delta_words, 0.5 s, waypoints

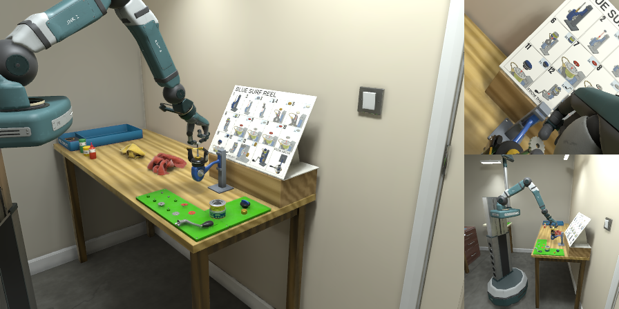R -126 382 1323, -1 100 -1, 72 1 69, 8, tips 17 29 106, 19 59 108, 7 44 64. Base. Camera 1391, 0 30 95, 100 0 0

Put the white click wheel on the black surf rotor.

R right 1 down 10 tipaway 0 close 3t500501499i500496498m500500500 B500500500
